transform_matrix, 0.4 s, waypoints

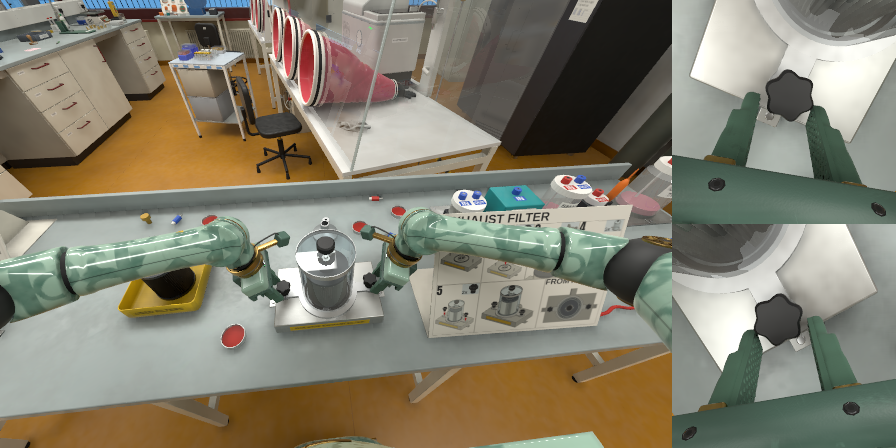R 444 -139 74, 9 29 -95, 96 -29 0, 38. L 445 106 75, 6 -28 -96, -98 -20 0, 38. Base. Camera 126 -7 617, 69 -7 -72, -9 -100 0
right matrix: 0.273 0.958 0.089 0.444 0.913 -0.287 0.289 -0.139 0.302 0.003 -0.953 0.074; gripper: 0.038
left matrix: 0.195 -0.979 0.057 0.445 -0.938 -0.203 -0.282 0.106 0.288 0.002 -0.958 0.075; gripper: 0.038
base: 0.000 0.000 0.000

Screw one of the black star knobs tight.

right matrix: 0.274 0.958 0.087 0.458 0.913 -0.287 0.289 -0.108 0.301 0.000 -0.953 0.074
left matrix: 0.202 -0.977 0.062 0.448 -0.934 -0.212 -0.287 0.073 0.293 0.000 -0.956 0.075
